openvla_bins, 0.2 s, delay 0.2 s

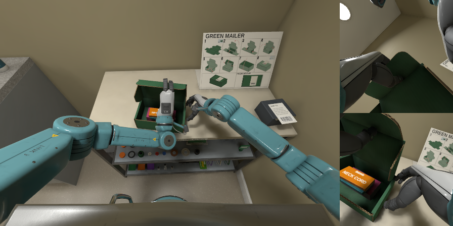R 88 -9 663, -43 49 76, 7 -82 57, 69, tips 15 4 125, 22 88 126, 4 89 125. L -4 -115 580, 0 -74 67, 0 67 74, 1, tips 15 -40 123, 21 -55 125, 4 -56 124. Base. Head 0 54. Camera 623, 0 -58 -81

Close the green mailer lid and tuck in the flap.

128 128 128 128 128 128 190 128 128 128 127 129 128 128 128 128 128 128 104 99 128 128 21 128 131 128 128 125 128 128 125 128 128 128 128 128 128
